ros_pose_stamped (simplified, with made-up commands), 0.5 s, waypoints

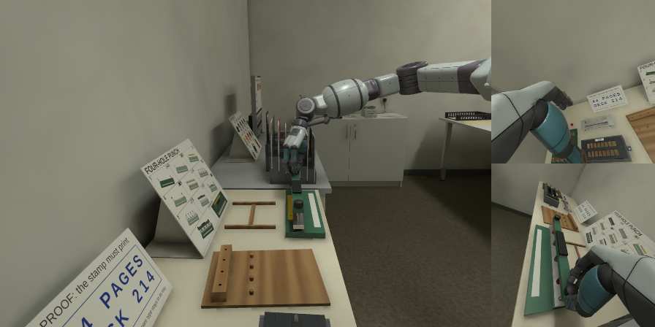R 585 -643 122, 1 0 -100, 69 72 1, 22, tips 22 36 153, 33 79 154, 9 78 154. L 725 149 589, 0 0 -100, -99 -12 0, 119, tips 22 14 152, 30 -130 154, 6 -130 154. Camera 868 541 479, -7 -96 -26, -100 8 -4
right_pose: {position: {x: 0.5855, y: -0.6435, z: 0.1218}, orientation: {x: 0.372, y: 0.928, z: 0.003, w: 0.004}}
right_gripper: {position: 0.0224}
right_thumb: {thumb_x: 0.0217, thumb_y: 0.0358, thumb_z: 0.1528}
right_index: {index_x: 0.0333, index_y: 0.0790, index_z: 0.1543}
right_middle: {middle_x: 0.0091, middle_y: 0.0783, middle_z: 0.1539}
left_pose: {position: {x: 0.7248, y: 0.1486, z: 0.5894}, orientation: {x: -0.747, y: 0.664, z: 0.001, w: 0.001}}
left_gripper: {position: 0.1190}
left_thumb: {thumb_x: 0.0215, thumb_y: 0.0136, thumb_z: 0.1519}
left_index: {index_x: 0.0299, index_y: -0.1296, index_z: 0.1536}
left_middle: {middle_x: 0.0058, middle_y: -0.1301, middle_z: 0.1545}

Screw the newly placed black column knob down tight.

right_pose: {position: {x: 0.5851, y: -0.6440, z: 0.1216}, orientation: {x: 0.606, y: 0.796, z: -0.001, w: 0.005}}
right_gripper: {position: 0.0070}
right_thumb: {thumb_x: 0.0226, thumb_y: 0.0466, thumb_z: 0.1500}
right_index: {index_x: 0.0326, index_y: 0.0730, index_z: 0.1531}
right_middle: {middle_x: 0.0091, middle_y: 0.0739, middle_z: 0.1527}
left_pose: {position: {x: 0.7246, y: 0.1489, z: 0.5894}, orientation: {x: -0.747, y: 0.664, z: 0.001, w: 0.001}}
